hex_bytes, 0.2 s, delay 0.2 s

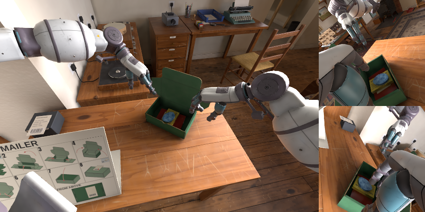R 180 469 373, -15 99 8, -86 -17 48, 42, tips 21 20 156, 28 99 158, 7 67 142. L -85 468 526, 15 98 -9, -86 17 47, 84, tips 21 14 152, 22 -128 153, 8 -54 93. Base. Head 29 48. Camera 1438, 0 75 66, 100 0 0

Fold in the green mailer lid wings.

8008008008008008004AC7FE7E17FC7FE81E7F98047EB7CC8008008008008008004AD800800800800800800800800800800800800800800
